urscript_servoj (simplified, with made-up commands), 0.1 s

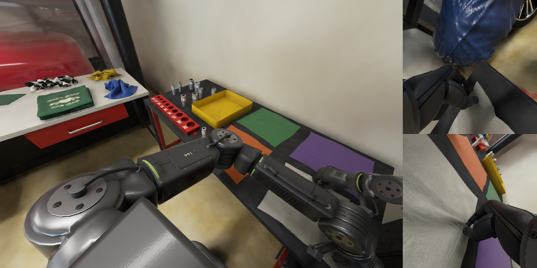R joints 91 48 -111 91 102 -31 -42, 581 -174 12, 25 -8 -97, 31 95 1, 0, tips 13 33 103, 14 46 104, 6 38 53, -9 36 47, -18 35 43. L joints 74 -6 -94 91 67 -49 -13, 352 -244 13, 25 -7 -97, 31 95 1, 6, tips 13 -26 105, 13 -53 105, 5 -36 62, -8 -34 55, -18 -33 50. Torso joints 585. Base. Head 36 44. Camera 119 48 510, 58 43 -69, 59 -81 0
right: servoj([1.5804, 0.8370, -1.9299, 1.5850, 1.7887, -0.5416, -0.7387])
right: rq_move(255)
right: set_thumb([0.013, 0.033, 0.103])
right: set_index([0.014, 0.046, 0.104])
right: set_middle([0.006, 0.038, 0.053])
right: set_ring([-0.009, 0.036, 0.047])
right: set_little([-0.018, 0.035, 0.043])
left: servoj([1.2865, -0.1052, -1.6456, 1.5838, 1.1620, -0.8635, -0.2228])
left: rq_move(237)
left: set_thumb([0.013, -0.026, 0.105])
left: set_index([0.013, -0.053, 0.105])
left: set_middle([0.005, -0.036, 0.062])
left: set_ring([-0.008, -0.034, 0.055])
left: set_little([-0.018, -0.033, 0.050])
set_torso([0.585])
set_base([0.000, 0.000, 0.0000])
set_head([0.6313, 0.7616])

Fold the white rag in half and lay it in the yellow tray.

right: servoj([1.5768, 0.8358, -1.9289, 1.5807, 1.7915, -0.5405, -0.7435])
right: set_thumb([0.014, 0.043, 0.099])
right: set_index([0.016, 0.036, 0.100])
right: set_middle([0.006, 0.038, 0.054])
right: set_ring([-0.009, 0.036, 0.048])
left: servoj([1.2814, -0.1299, -1.6475, 1.5595, 1.1582, -0.8620, -0.2218])
left: rq_move(234)
left: set_thumb([0.013, -0.028, 0.105])
left: set_index([0.012, -0.058, 0.106])
left: set_middle([0.005, -0.036, 0.063])
left: set_ring([-0.008, -0.034, 0.056])
left: set_little([-0.018, -0.033, 0.051])
